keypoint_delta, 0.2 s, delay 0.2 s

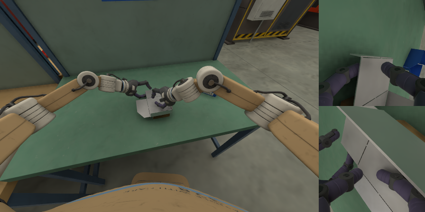R -21 414 387, -51 72 47, 47 69 -55, 18, tips 0 -21 146, 0 14 146. L -68 430 477, 67 59 46, 48 -81 34, 24, tips 0 21 146, 0 -20 146. Base. Head 3 50. Camera 477, 0 77 64, 100 0 0

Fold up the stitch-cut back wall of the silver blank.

R502515498477467525523533473t500499500i500548501 L502478504504502489508493496 B500500500
